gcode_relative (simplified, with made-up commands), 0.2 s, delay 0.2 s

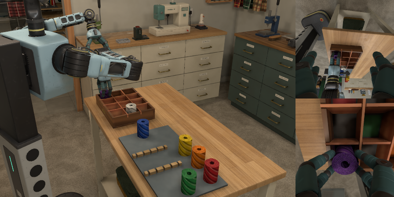R 410 44 81, 0 0 -100, -39 -92 0, 39, tips 19 -27 131, 19 28 131, -19 27 131, -19 -27 131. L 533 236 250, -14 -46 -88, 95 -30 0, 112, tips 19 66 131, 19 -66 131, -19 -66 131, -19 66 131. Base. Camera -504 -1116 748, 66 61 -44, 67 -74 0

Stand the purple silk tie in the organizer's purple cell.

T1 G91 G1 X0.1 Y0.2 Z-0.3 A0.0 B0.0 C0.0 S37.9
T1 M100 (thumb) 0.4 -8.2 1.6
T1 M100 (index) -1.0 12.9 2.8
T1 M100 (middle) -1.0 11.8 2.7
T1 M100 (ring) -1.0 -12.3 2.8
